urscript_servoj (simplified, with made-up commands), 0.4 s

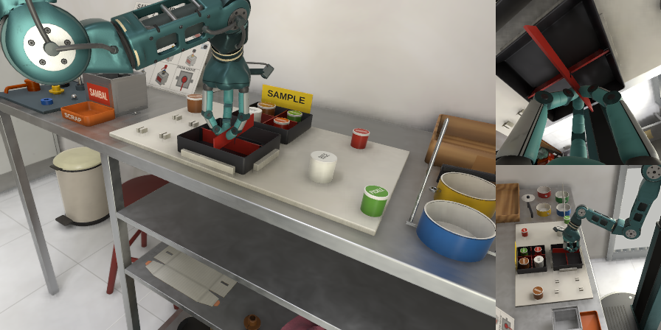R joints 23 0 108 28 -84 131, 404 -91 920, -4 -4 -100, -87 -49 6, 0, tips 0 -7 151, 9 5 152, -6 3 151. Torso joints 812. Base. Camera -123 -452 1173, 77 44 -46, 52 -85 6
servoj([0.4018, 0.0055, 1.8867, 0.4883, -1.4682, 2.2812])
rq_move(255)
set_thumb([0.000, -0.007, 0.151])
set_index([0.009, 0.005, 0.152])
set_middle([-0.006, 0.003, 0.151])
set_torso([0.812])
set_base([0.000, 0.000, 0.0000])

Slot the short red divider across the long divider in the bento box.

servoj([0.3747, 0.0529, 1.8282, 0.4474, -1.5121, 2.3216])
rq_move(223)
set_thumb([0.000, 0.010, 0.139])
set_index([-0.018, -0.010, 0.131])
set_middle([0.018, -0.011, 0.133])
set_base([0.000, 0.000, -0.0001])
